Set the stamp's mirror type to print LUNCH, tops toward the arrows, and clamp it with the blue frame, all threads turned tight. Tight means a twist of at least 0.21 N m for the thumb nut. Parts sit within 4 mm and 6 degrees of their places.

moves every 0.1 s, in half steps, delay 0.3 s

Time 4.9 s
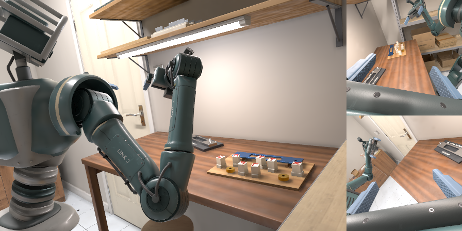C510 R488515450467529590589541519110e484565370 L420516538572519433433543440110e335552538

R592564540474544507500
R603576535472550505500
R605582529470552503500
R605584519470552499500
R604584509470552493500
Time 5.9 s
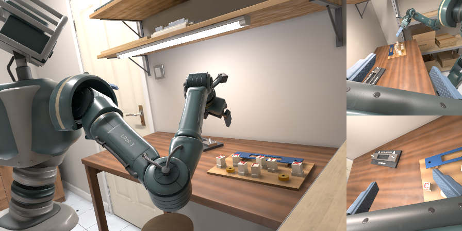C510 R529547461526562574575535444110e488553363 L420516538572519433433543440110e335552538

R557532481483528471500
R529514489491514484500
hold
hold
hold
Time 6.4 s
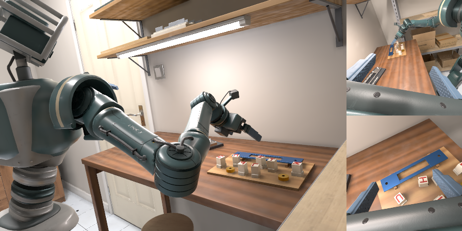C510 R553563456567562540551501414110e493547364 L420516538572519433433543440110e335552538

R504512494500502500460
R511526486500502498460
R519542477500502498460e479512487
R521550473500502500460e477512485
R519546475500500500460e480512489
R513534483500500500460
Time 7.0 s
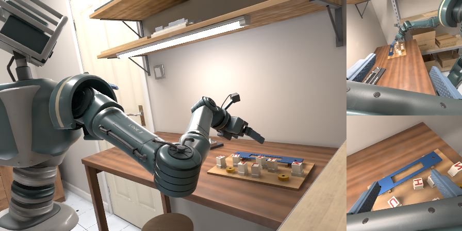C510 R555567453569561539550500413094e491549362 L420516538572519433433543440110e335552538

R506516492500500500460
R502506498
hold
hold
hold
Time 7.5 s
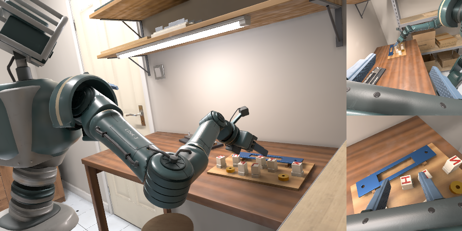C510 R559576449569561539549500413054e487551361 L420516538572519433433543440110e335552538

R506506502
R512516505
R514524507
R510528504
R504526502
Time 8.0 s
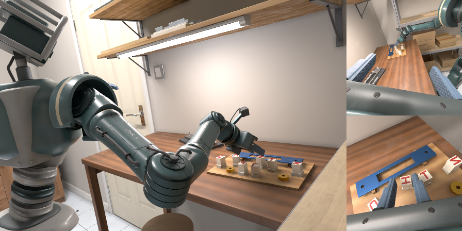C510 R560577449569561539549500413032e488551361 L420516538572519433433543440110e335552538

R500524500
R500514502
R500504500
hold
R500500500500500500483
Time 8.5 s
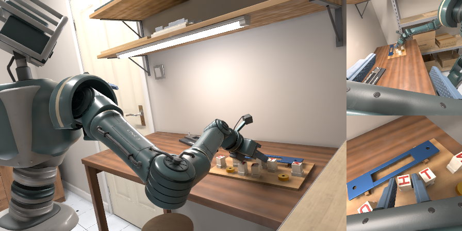C510 R561583450569561539549500413032e488553362 L420516538572519433433543440110e335552538

R500500500
hold
hold
hold
hold
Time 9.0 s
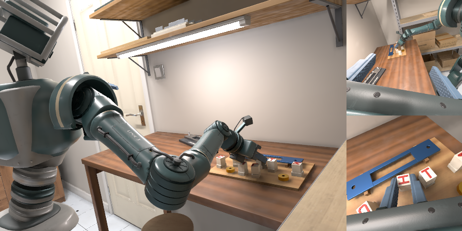C510 R561584450569561539549500413023e488553362 L420516538572519433433543440110e335552538

R500484500e506488498
R500462500e508482496
R500438504e512480499
R495430514502496498500e514480501
R484442549508484490500e518486507
R470464587513472483500e519494515
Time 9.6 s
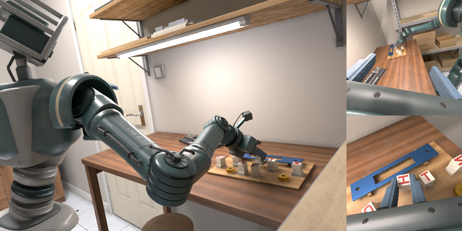C510 R561578450569561539549500413023e489551362 L420516538572519433433543440110e335552538

R461480608515464479500e523496523
R459482616515460481500
R457486614515460485500
R455488614515458489500
R451492616512456493500e536500552
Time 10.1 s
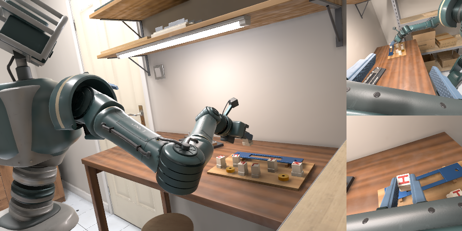C510 R553567472564547561569500428023e496547367 L420516538572519433433543440110e335552538

R451494614508458494500e537502562
R449496614504456496500e535506570
R449496612502456498500e533502576
R449498612500454500500e532500588
R447500612496454502500e530500595
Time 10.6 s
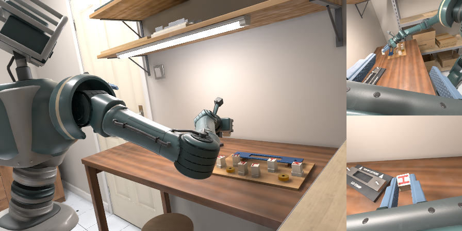C510 R541565502539537584591500458023e505547382 L420516538572519433433543440110e335552538

R447502610492454502500e521504603
R447504608488454499500e511512617
R447506606484454499500
R445506606480452499500
R447506604478452495500
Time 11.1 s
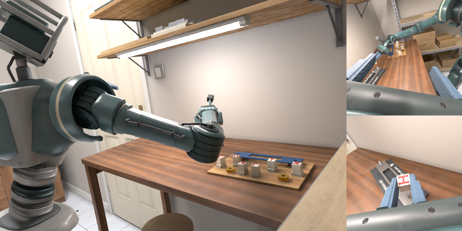C510 R528565530503542591600499497023e511549407 L420516538572519433433543440110e335552538

R450510594476456493500
R459520572480464493500
R476532549486476493500
R491540524492488496500
R498536508
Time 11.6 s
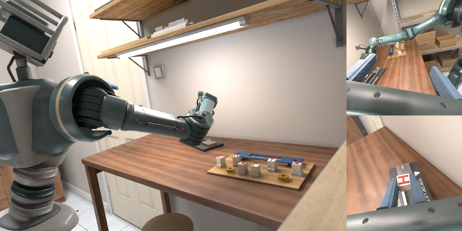C510 R516567554472557577594500534023e507547439 L420516538572519433433543440110e335552538

R502522498
hold
R502500500
hold
hold
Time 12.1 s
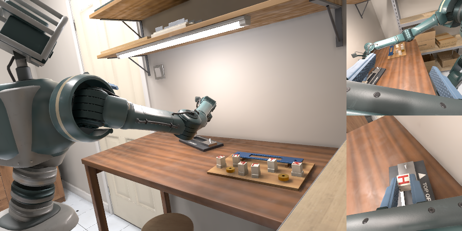C510 R514575559467561572591499542023e502545450 L420516538572519433433543440110e335552538

R500502500
R500504500500500502500
R502508502
R504508502
R504508502500502502500
R502510500
R502510500
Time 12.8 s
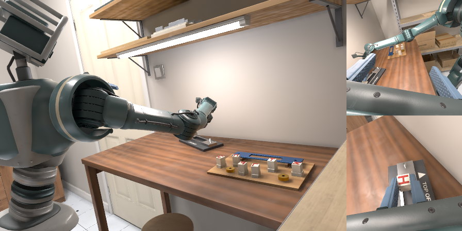C510 R514577559467561572591500542023e501545451 L420516538572519433433543440110e335552538

R502510502500500502500
R502510502
R500510500
R498510500
R498510502
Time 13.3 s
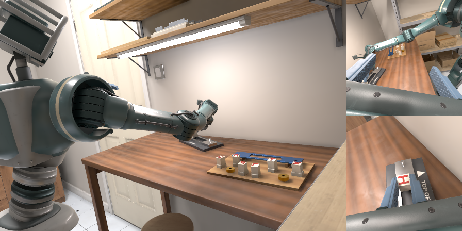C510 R515579559466561572591502541023e500546452 L420516538572519433433543440110e335552538

R500510502
R500510500
R500508500
hold
R500502500
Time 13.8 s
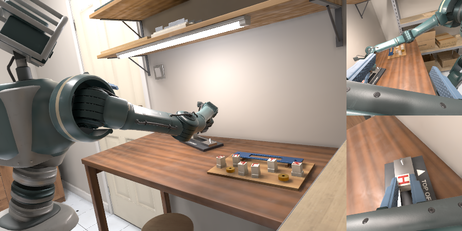C510 R515582559467561572591502541023e500547453 L420516538572519433433543440110e335552538

hold
hold
R500502500500500500510
R500502500500500500508
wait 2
R500490500
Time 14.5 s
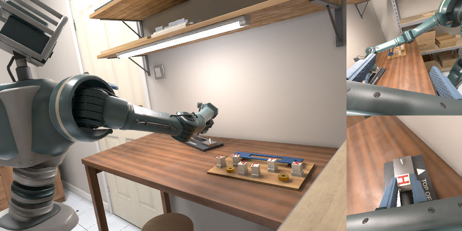C510 R515583559467561572591502541031e500547453 L420516538572519433433543440110e335552538

R500476500
R504464492498510498503
R509458478498528498500
R514468461498546500500
R516486447496558500500e532516409
R517496443496564500500e522514421
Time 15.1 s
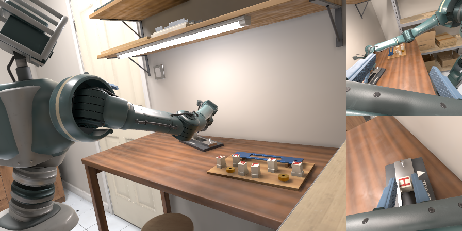C510 R515577559471561573593501536034e504546447 L420516538572519433433543440110e335552538

R517496439494568500500e515510439
R519498435492572502500
R521498429492576504500
R524496421492582504500
R522496413492588506500
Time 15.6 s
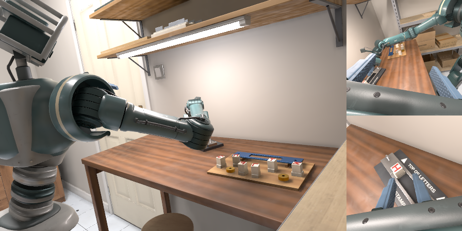C510 R519574545508565576599501488034e509549430 L420516538572519433433543440110e335552538

R518498411492588508500
R516500409492588510500e501488520
R514500409494588510500e513462521
R514498407496590506500e519448521
R510498404498590504500e517448519
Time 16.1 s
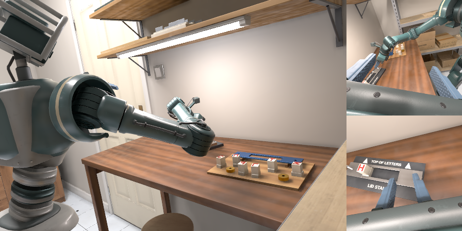C510 R524574522555572543560501420034e508551428 L420516538572519433433543440110e335552538

R508498410498584504500e513454515
R506498420498576502500e515442513
R505498424498570500500e522412509
R506498416498572496500e520398507
R506500404496576494500e514402499
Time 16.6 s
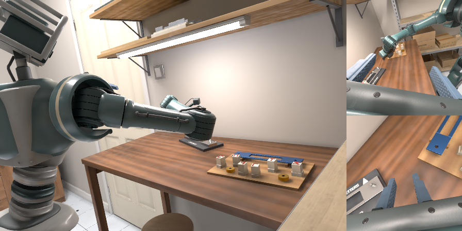C510 R527574498565576493487501401034e513538431 L420516538572519433433543440110e335552538

R504506400494574494500e508426490 Le498500500
R502508404494566494500e507450482 Le500500500
R501508422494550496500e505466484 Le502500500
R500506448494534496500e500478494
R499504474494518498500
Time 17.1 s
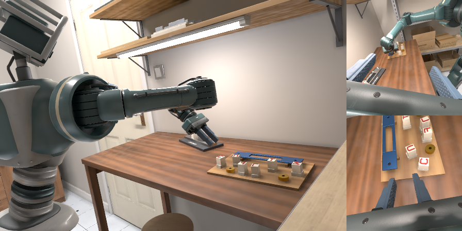C510 R528575474550572451429501429034e517516430 L420516538572519433433543440110e335552538

R500500492
hold
R500500500
R500502500
R502510494e500492496
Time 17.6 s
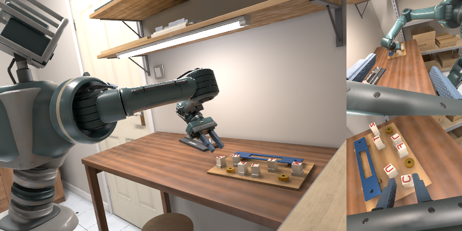C510 R528576465539568439416500446034e517514428 L420515538572519433433543440110e336553539

R505522488502500502500e500486494
R505530488e500494496
R505536488502500502500
R502534492
R500528498
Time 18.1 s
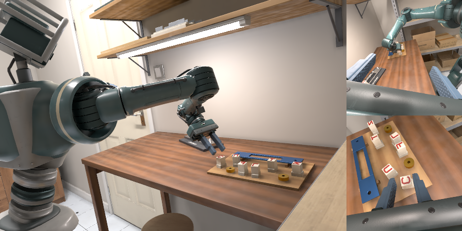C510 R529579463539569439416500446034e517512428 L420516538572519433433543440110e336553539

R500516502
hold
hold
R500500500500498500481
hold
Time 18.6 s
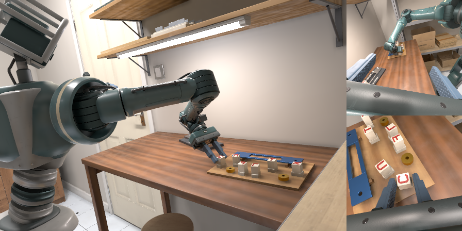C510 R529585462538570440416499446034e517515428 L420516538572519433433543440110e336553539

R500500500500500500500
hold
hold
hold
R500482500
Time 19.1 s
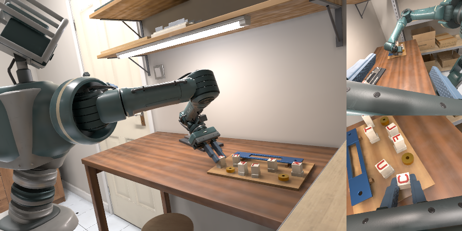C510 R529586462539570440416499445023e517515428 L420516538572519433433543440110e336553539

R500464500
R500442502500498500500
R500430510500490500500
R502444538500462500500
R505470570498434498500
R504486592498416498500e493476524
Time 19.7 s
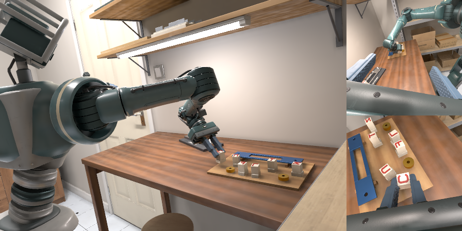C510 R529577462540570441417499444023e517510426 L420516538572519433433543440110e336553539

R504490596498412500500
R502492596500412500500
R498494596500412500500
R496494600500412500500
R494494598500412500500e503490474
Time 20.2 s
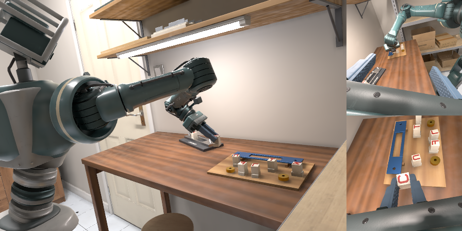C510 R530570482568569476468499405023e516505429 L420516538572519433433543440110e336553539

R492496598502412500500e503494472
R488498594502412500500e506502466
R486502595500410500500e505504472
R484504591500412502500e505512478
R484506583500418502500e504518490
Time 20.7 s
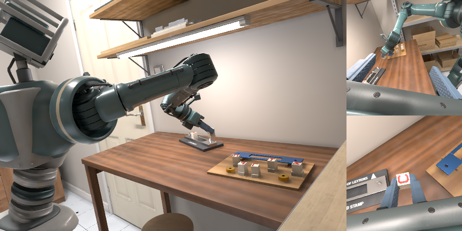C510 R528568508564569533546500411023e516504423 L420516538572519433433543440110e336553539

R485506577500422502500e500506510
R485504565500434502500
R488500550500450502500
R492500540500458502500
R492500538500460500500e501534520
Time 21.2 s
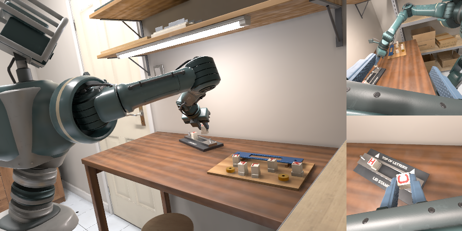C510 R524569529528569567592500462023e517506423 L420516538572519433433543440110e336553539

R490502538500460500500e503558518
R488506542500454500500e499576530 Le498500500
R484504547502448500500e490580548 Le498500500
R484506545502448502500e479572561
R486518539502458502500e473556567
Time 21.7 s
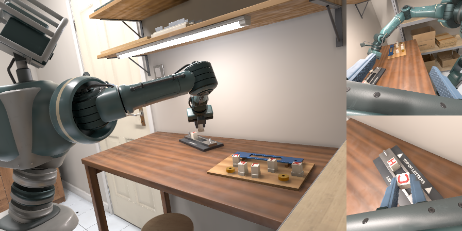C510 R522569542496569572600501505023e516515431 L420516538572519433433543440110e336553539

R489534530502472500500
R493540518
R496534510500496498500
R500520506
R500508502
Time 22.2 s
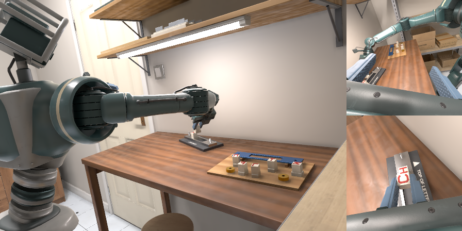C510 R518575552469568567592502540023e510528446 L420516538572519433433543440110e336553539

hold
hold
hold
hold
R500500500
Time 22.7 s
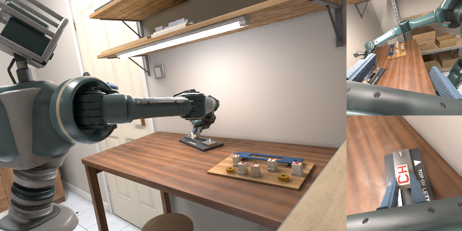C510 R518578553469568567591501541023e509530447 L420516538572519433433543440110e336553539

R498502502
R498504504
R496506506
R496508506
R498508502
R500510500
R500510500
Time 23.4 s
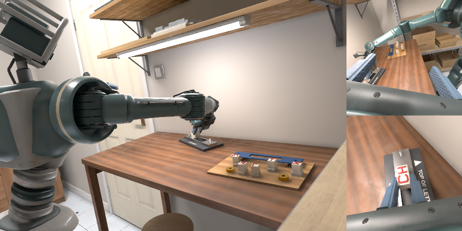C510 R517580554469568566591501541023e509530448 L420516538572519433433543440110e336553539

R500510502
R500508502
R500508500
R500508500
hold
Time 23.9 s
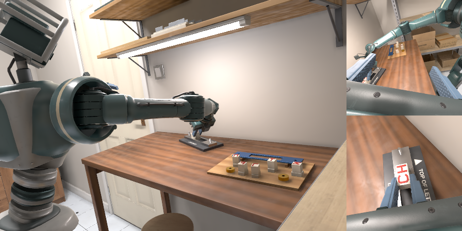C510 R517582554470568567591501541023e508531448 L420516538572519433433543440110e336553539

hold
hold
R500502500500500500510
R500502500500500500508
hold
hold
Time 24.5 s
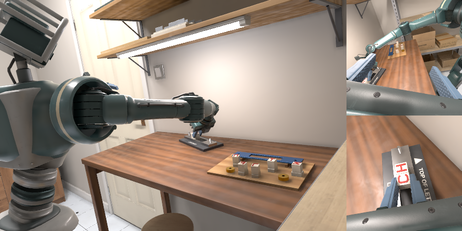C510 R517583554470568567591501541023e508532449 L420516538572519433433543440110e336553539

R500490500
R500476500
R504464490500504500503
R513460469502508500500
R529466443502516500500
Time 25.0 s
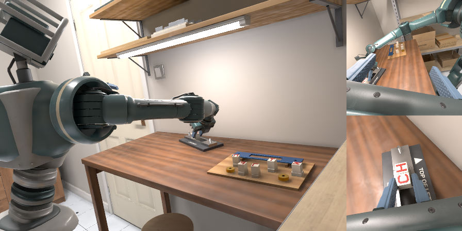C510 R517582554470568567591501541031e508531448 L420516538572519433433543440110e336553539

R540484418502522502500
R546496402502526502500
R549500398502528500500
R549498398502528500500
R549500398504526500500
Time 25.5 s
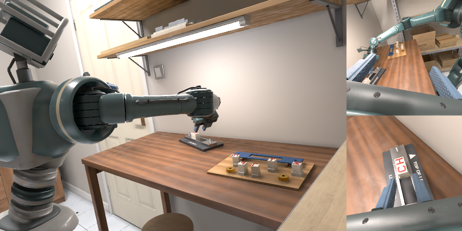C510 R524575540479567571596501528034e517526427 L420516538572519433433543440110e336553539

R549502398502528500500
R549500396502528502500
R549498398502526502500
R551502396502528500500
R549500398502528498500
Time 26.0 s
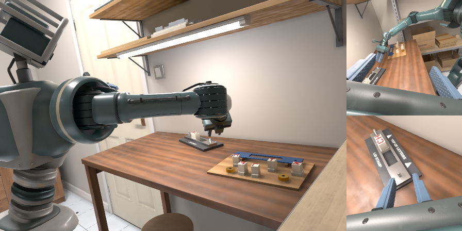C510 R535575515496566575600500505034e518523404 L420516538572519433433543440110e336553539

R551500394502528498500
R549498396502528500500
R551500394502528500500
R549500396502526500500
R549500396502528498500e461492440
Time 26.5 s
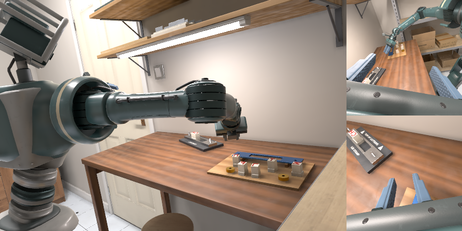C510 R550574485518564575597500476034e509519376 L420516538572519433433543440110e336553539

R549500396502528498500e460496444
R549498394502528500500e460496452
R549502394502526500500e462496456
R547508398502524500500
R544510406502522498500
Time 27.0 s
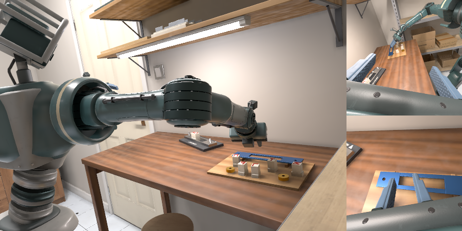C510 R563574457537562569588500453034e499516361 L420515538572519433433543440110e336553539

R540516410500518498500
R536518421500514498500
R527516441500510500500
R518510463500506500500
R507504484
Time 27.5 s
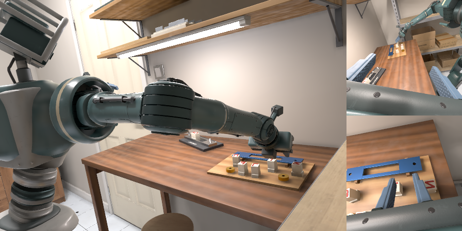C510 R573576433550560562578501437034e492517354 L420516538572519433433543440110e336553539

hold
hold
hold
R508502504
R516506509500502500500
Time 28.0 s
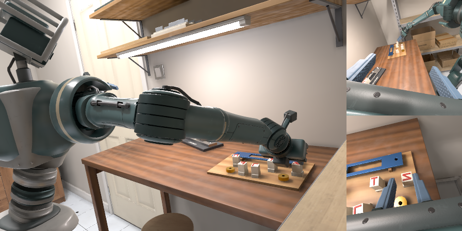C510 R577578424553560560574501433034e490519352 L420516538572519433433543440110e336553539

R518514511
R514522509
R508524504
R504520502
R500512500
hold
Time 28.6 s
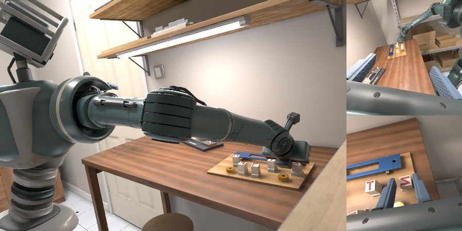C510 R581582426554560559574501433034e494521355 L420516538572519433433543440110e336553539

hold
R500500500500500500481
hold
hold
hold
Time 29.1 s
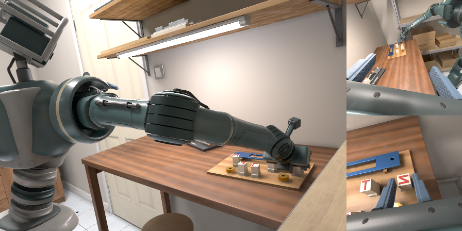C510 R581584426554560559574501432034e494521356 L420516538572519433433543440110e336553539

hold
hold
R500484500500500500490
R500464500e488492489
R498442502
R494432510500498500500
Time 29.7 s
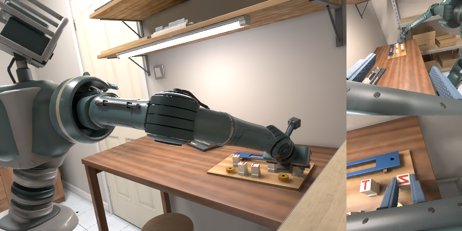C510 R581583426554560559574501432023e494521356 L420516538572519433433543440110e336553539

R480446543500488500500
R462472578500478500500
R454490600500472500500
R449496604500472500500
R447496606500472500500
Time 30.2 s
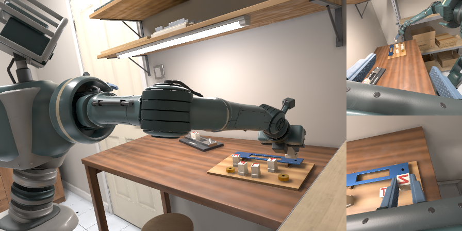C510 R576570435549560563579500439023e493517355 L420516538572519433433543440110e336553539

R449496604500472500500
R449496604502472500500
R447498604502472500500
R449498602500472500500
R449496602500472500500
